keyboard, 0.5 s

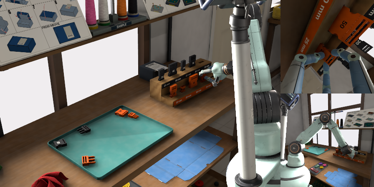R 344 802 1771, -57 49 66, -38 -87 32, 27, tips 0 -17 143, 22 8 145, -22 9 146. Base. Camera 879, 0 46 89, 100 1 0

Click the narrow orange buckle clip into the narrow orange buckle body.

> f2 z17 thumb 0 -14 3 index 15 8 4 middle -14 9 4
